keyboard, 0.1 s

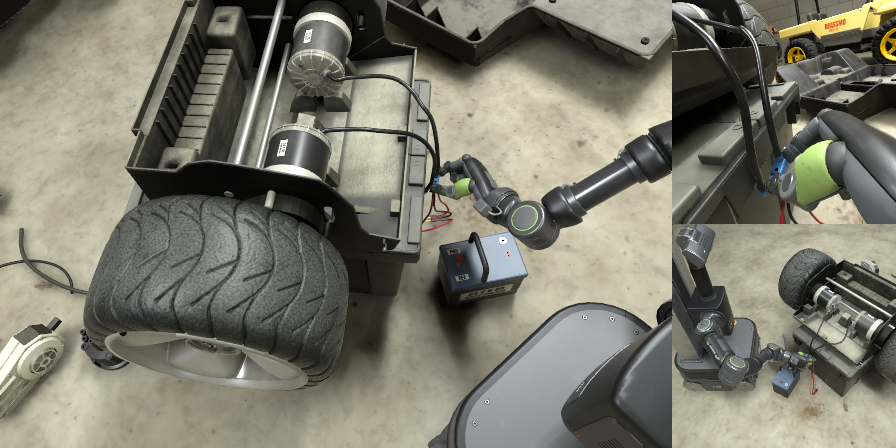R 107 859 546, -80 56 22, 19 -11 97, 8, tips 15 33 113, 19 64 112, 7 51 61, -12 48 55, -26 45 51. Camera 1119, -9 88 47, 99 10 0

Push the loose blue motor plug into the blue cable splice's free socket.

> a1 f1 s1 x8
